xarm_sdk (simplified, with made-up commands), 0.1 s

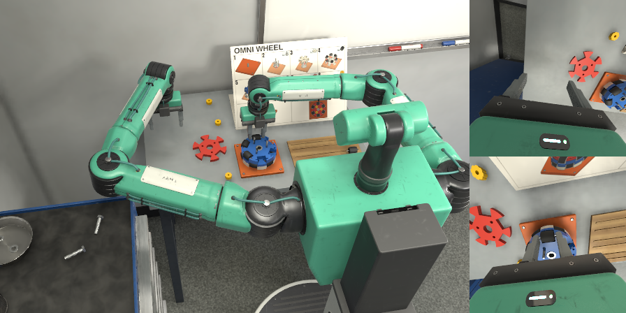R 549 168 75, 0 0 -100, 0 -100 0, 35. L 569 469 156, -1 0 -100, 0 -100 0, 85. Base. Camera -615 450 1362, 64 -11 -76, -17 -99 1
right.set_servo_cartesian([548.6, 167.8, 74.5, -179.8, 0.2, 0.2])
right.set_gripper_position(272)
left.set_servo_cartesian([568.7, 469.0, 156.1, -179.9, 0.3, 0.2])
left.set_gripper_position(654)
base.move(0.0, 0.0, 0.0)

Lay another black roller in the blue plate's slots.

right.set_servo_cartesian([548.1, 166.1, 80.5, -179.8, 0.2, 0.2])
right.set_gripper_position(326)
base.move(-0.2, -0.2, 0.0)
